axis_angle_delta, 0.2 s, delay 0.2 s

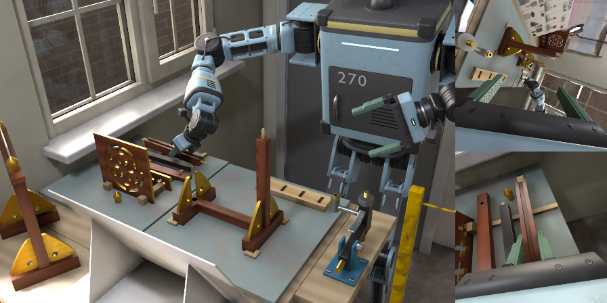R 423 -537 47, -4 -68 -73, -100 7 -1, 26. L 473 124 309, 37 -84 -41, 16 -37 91, 110. Base. Camera 1465 418 824, -71 -50 -49, -56 83 -5

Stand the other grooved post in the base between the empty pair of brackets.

right position: 0.6 1.6 5.5; rotation: 0.08 0.55 0.83 11.1; gripper: 0.0
left position: 0.0 0.0 0.0
base: 0.0 0.0 0.0
